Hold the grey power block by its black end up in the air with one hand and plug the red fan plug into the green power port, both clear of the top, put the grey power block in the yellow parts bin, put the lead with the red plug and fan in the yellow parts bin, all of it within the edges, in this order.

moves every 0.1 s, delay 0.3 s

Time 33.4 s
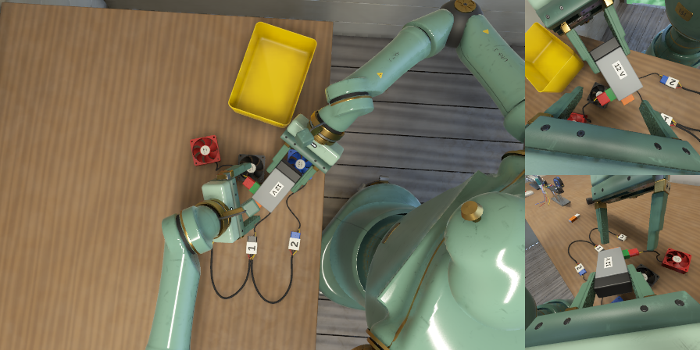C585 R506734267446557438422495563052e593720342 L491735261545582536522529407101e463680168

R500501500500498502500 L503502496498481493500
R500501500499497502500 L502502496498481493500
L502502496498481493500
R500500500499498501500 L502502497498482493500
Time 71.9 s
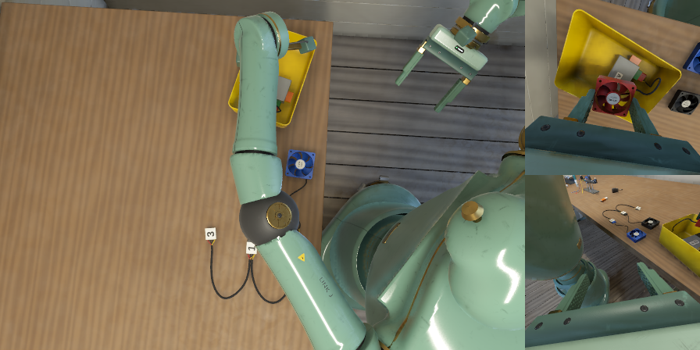C585 R574729308449553432418492556085e670676333 L495738325497600507492506401059e499677249

L500522497
L500520498501499500500
L500516499
L500512499
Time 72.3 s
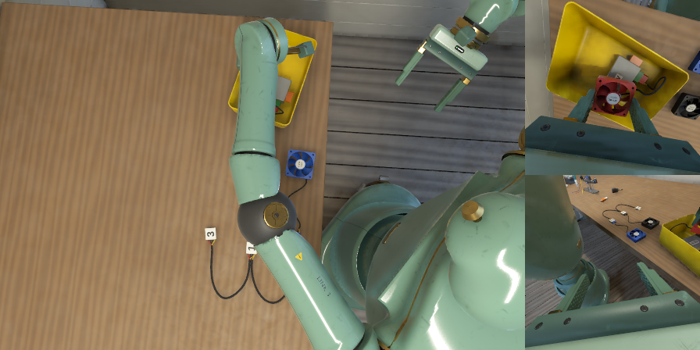C585 R574729308449553432418492556085e670676333 L495745324497600507492507401059e497681248

L500508499
L500504499
hold
L500500500
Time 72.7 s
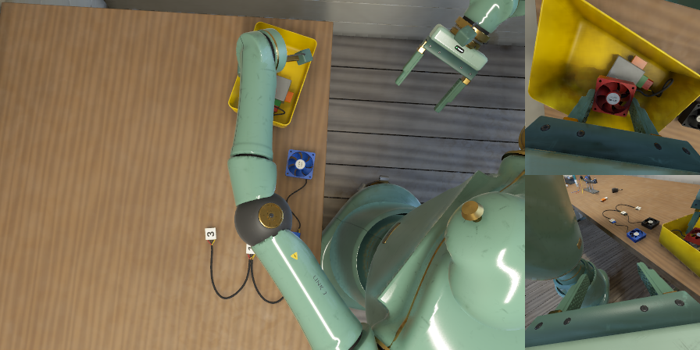C585 R574729308449553432418492556085e670676333 L495751324497600508493508401059e497685248

hold
hold
L500500500500500500511
hold
hold
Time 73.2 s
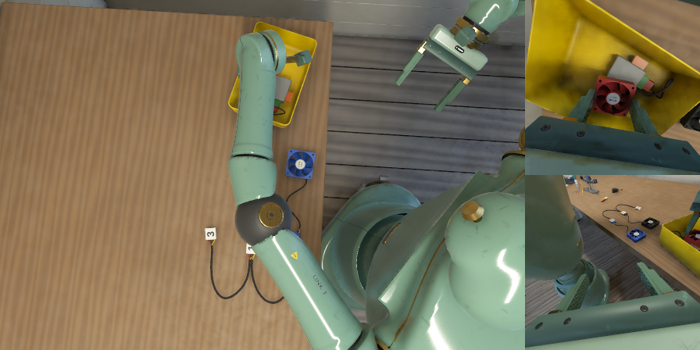C585 R574729308449553432418492556085e670676333 L495752324498600508493507401059e497685248

hold
hold
L500493499
L501486499
L501474498501500500500
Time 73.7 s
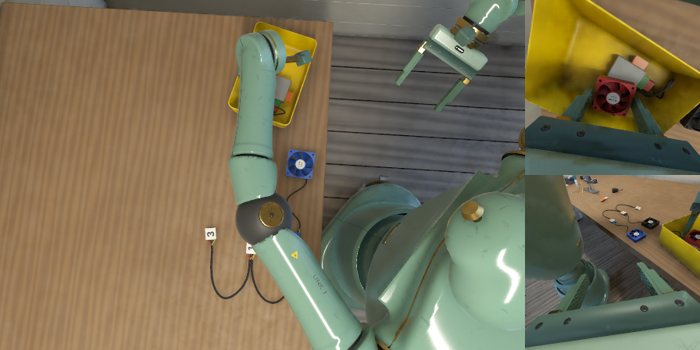C585 R574729308449553432418492556085e670676333 L495752324498600508493507401070e497685248

L501466496501499499500
L500467491502495498500
L500475486504491497500
L499484480506487495500
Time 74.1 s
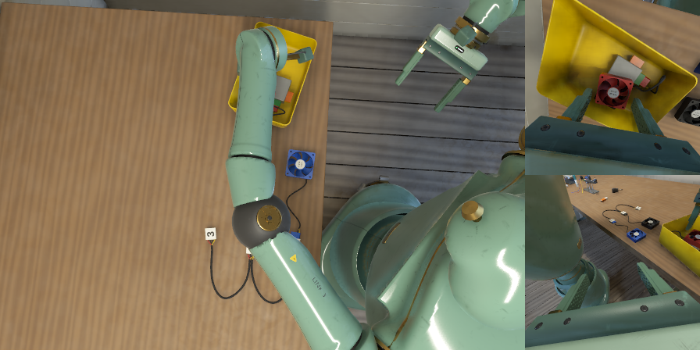C585 R574729308449553432418492556085e670676333 L495743323498600509493509401070e495679246

L499490477507484494500e466499465
L499493475507483493500
L499494475507483493500
L499493475507482493500
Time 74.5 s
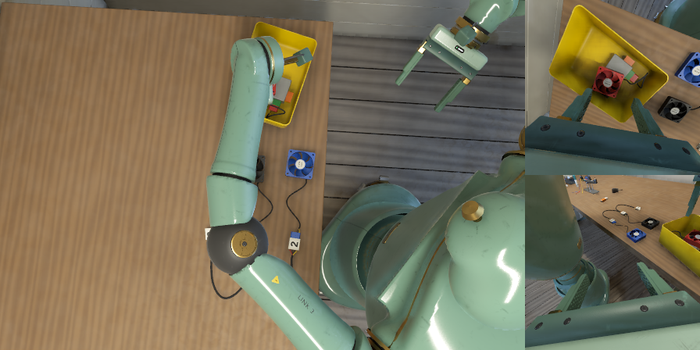C585 R574729308449553432418492556085e670676333 L495735316502599516511516402070e483674235

L499493476507483493500
L499494475507483493500
L499494475508483494500
L499494476507483494500
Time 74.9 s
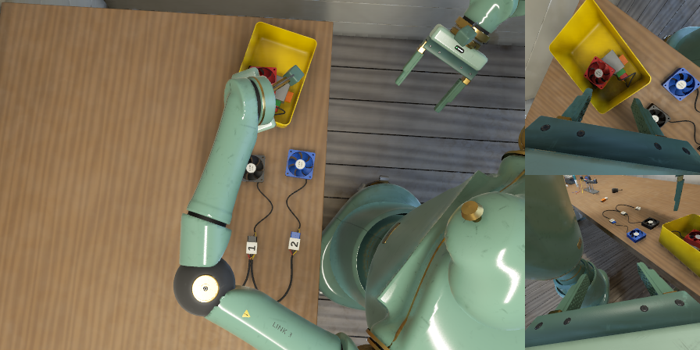C585 R574729308449553432418492556085e670676333 L494732306506596528537524410070e472676220

L498494478506485494500
L499495484505489495500
L499497490503493497500
L500499495501496499500
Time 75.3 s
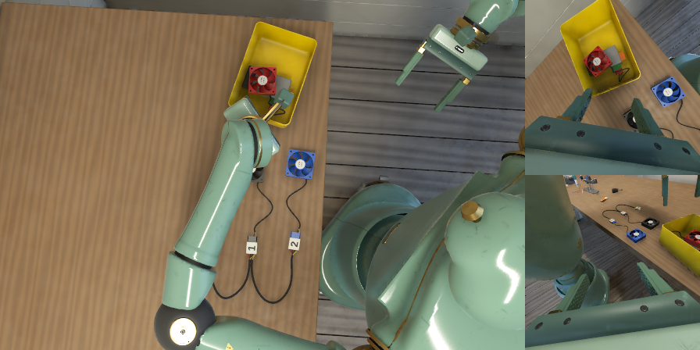C585 R574729308449553432418492556085e670676333 L494730296506592540559529425070e466679206

hold
hold
hold
hold
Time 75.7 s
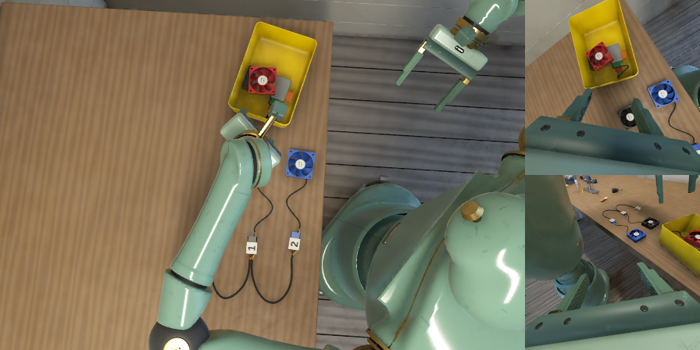C585 R574729308449553432418492556085e670676333 L493729294505590543565529430070e465679202

hold
hold
hold
hold
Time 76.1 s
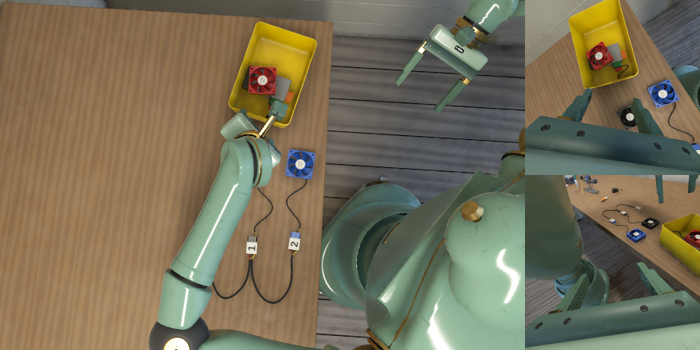C585 R574729308449553432418492556085e670676333 L493729294505590542565529430070e465679202

hold
hold
hold
hold
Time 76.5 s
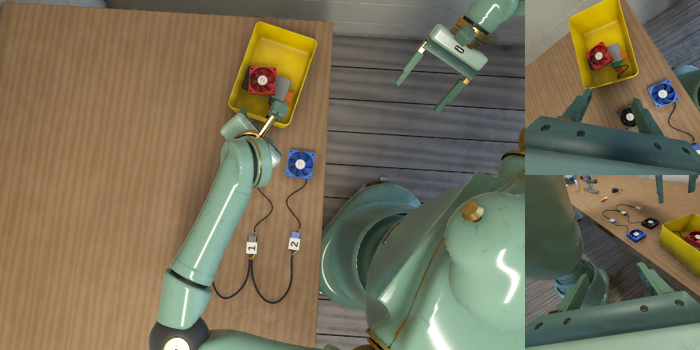C585 R574729308449553432418492556085e670676333 L493729294505590542565529430070e465679202

done
